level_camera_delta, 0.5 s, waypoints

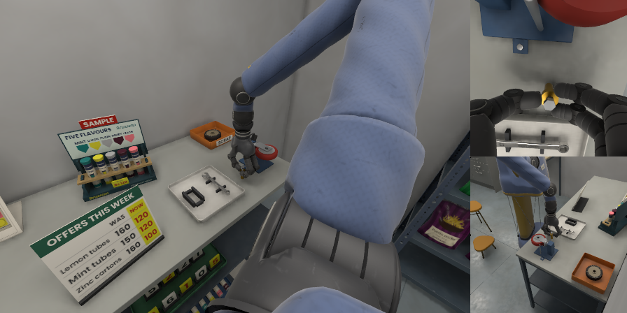R 30 542 678, 0 100 0, 69 0 -73, 12, tips 0 -20 158, 15 16 160, -15 13 160. Base. Head -62 34. Camera 580, 0 56 83, 100 0 0

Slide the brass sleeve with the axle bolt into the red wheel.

R500422500500467500488t500506497i500494497m500496498 B500500500 E500500
